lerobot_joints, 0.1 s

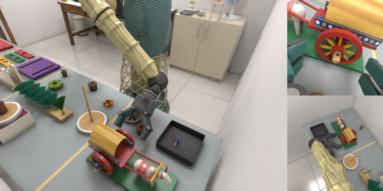R joints 114 2 43 90 59 72 125, 920 17 64, 75 -40 -52, -45 -89 3, 101. Torso joints 548. Camera 1322 95 581, -77 -6 -64, -8 100 2
{"j1.pos": 114.0, "j2.pos": 2.4, "j3.pos": 43.4, "j4.pos": 89.8, "j5.pos": 58.9, "j6.pos": 72.1, "j7.pos": 124.9, "grip.pos": 90, "t1.pos": 547.9}

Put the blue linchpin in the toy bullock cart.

{"j1.pos": 116.5, "j2.pos": 1.2, "j3.pos": 43.6, "j4.pos": 91.6, "j5.pos": 62.5, "j6.pos": 71.5, "j7.pos": 114.3, "grip.pos": 55, "t1.pos": 547.9}
